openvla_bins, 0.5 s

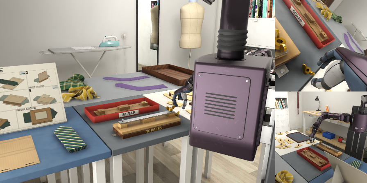R 213 73 1276, 0 96 29, -72 -20 67, 33, tips 12 17 105, 20 62 105, 5 62 106, -8 34 55, -18 33 50. Base. Camera 485, 0 -96 -29

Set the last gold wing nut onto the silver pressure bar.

117 156 131 127 140 132 104 128 128 128 128 128 128 128 128 128 128 128 128 128 128 128 128 128 128
